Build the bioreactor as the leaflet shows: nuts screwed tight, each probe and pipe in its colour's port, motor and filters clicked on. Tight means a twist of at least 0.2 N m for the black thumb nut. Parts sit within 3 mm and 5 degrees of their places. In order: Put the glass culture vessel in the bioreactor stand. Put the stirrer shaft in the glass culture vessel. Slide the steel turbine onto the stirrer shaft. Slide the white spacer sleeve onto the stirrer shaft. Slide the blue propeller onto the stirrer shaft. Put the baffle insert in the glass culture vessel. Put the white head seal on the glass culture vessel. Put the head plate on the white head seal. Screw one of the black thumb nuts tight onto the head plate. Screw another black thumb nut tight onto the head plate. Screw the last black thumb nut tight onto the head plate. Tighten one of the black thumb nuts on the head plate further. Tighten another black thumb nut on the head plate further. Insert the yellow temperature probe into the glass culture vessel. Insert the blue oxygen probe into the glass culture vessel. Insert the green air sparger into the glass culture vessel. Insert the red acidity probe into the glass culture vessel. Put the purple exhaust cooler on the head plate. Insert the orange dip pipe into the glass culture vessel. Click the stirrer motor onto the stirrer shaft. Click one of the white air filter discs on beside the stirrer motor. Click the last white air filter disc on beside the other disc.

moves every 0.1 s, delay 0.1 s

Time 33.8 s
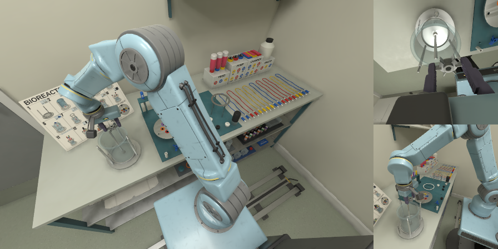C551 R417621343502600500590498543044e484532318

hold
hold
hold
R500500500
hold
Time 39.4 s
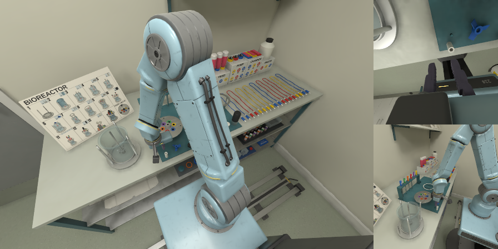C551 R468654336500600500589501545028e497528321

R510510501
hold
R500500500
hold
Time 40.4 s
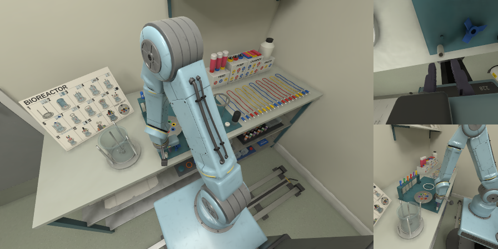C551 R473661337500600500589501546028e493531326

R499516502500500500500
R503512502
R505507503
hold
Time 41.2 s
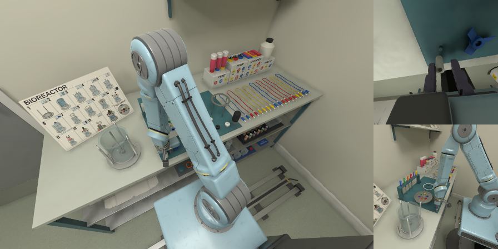C551 R474668339500600500589500546026e487537329

hold
hold
hold
hold
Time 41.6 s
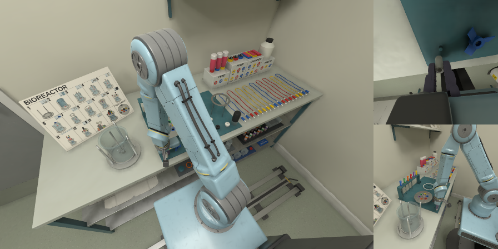C551 R474668339500600500589500546014e487537329

hold
R500486500
R497471500
R488459501
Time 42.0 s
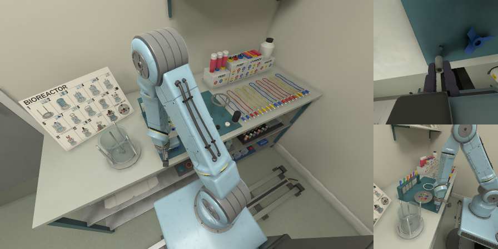C551 R474666339500600500589500546013e489535328

R478455502500499500500
R472453503
R469453503
R468456503e513490484
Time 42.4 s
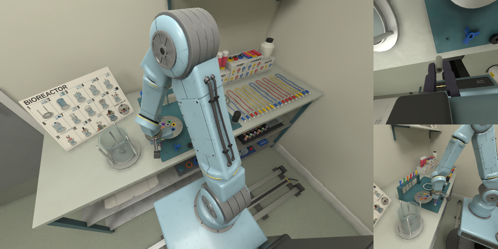C551 R466647340500600501588500547013e501525319

R467455503500499500500e509492486
R466458503
R461462503500499501500
R455470504500498501500
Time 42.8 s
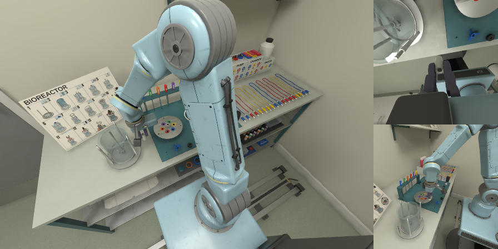C551 R451628341500600501588499547013e505522313

R451478505
R446487505499499500500
R448494505499499500500
R457498504
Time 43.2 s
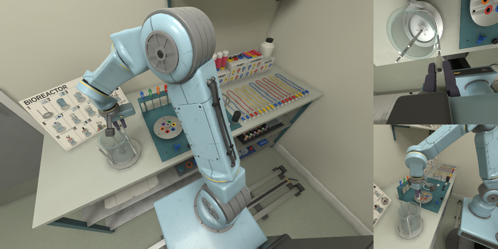C551 R431617342500600500587500549013e497525315

R471499503
R485499501
hold
hold
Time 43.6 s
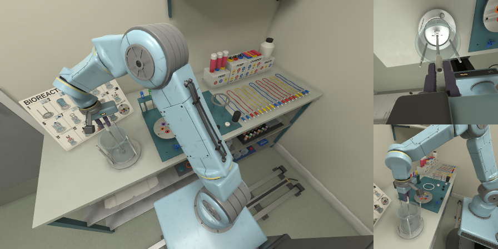C551 R417616343500600500587500550013e487531319

hold
R500501501500499500500
hold
R500500500
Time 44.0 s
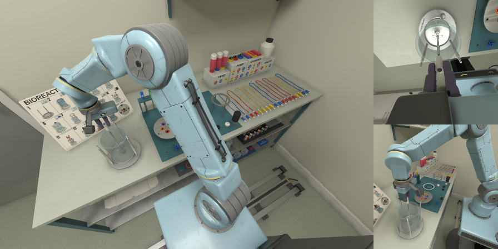C551 R417616344500600500586500550013e487531319

hold
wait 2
R500506500
R500511500501500499500
R500511500
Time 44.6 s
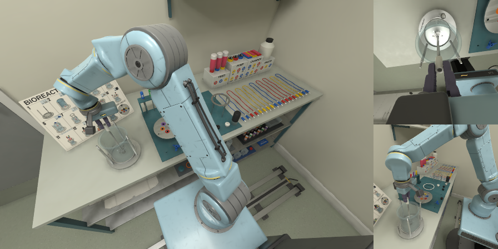C551 R417618343500600500586500551013e487531319

R500509499
R500507500
R500507500
hold
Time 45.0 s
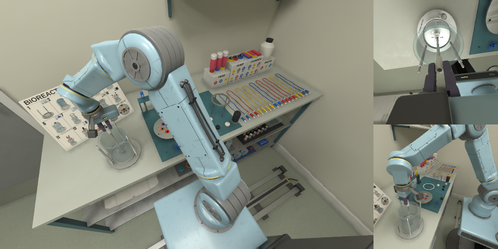C551 R417622343501600501586499551013e485532320

hold
hold
R500510500
R500520500
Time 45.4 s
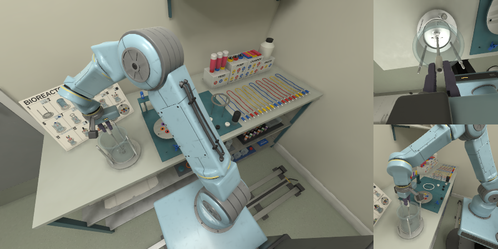C551 R417623343500600501586499551013e485533320

R500527500
R500528500
R500524500
R500517500
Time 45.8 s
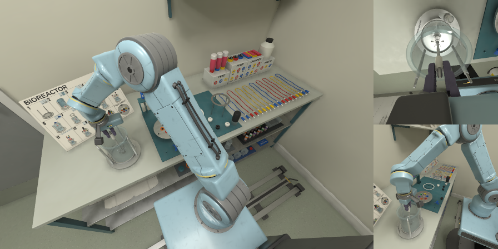C551 R417635343501600501586499551013e482536323

R500510500
R500508500
hold
R500501500
